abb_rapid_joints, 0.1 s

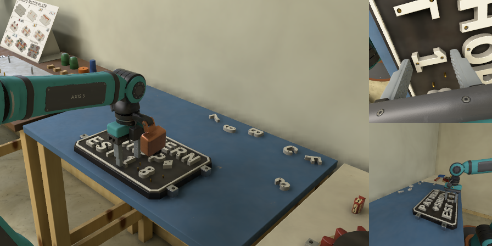R joints 16 -27 128 0 78 97, 370 -88 39, 0 0 -100, 92 -39 0, 58. Camera -516 -557 652, 85 29 -44, 34 -94 4
MoveAbsJ [15.9,-26.6,128.5,0.1,78.1,96.9], vmax, fine, tool0;
g_MoveTo 57.6;

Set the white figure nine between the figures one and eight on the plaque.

MoveAbsJ [16.4,-25.6,125.8,0.1,79.8,98.2], vmax, fine, tool0;
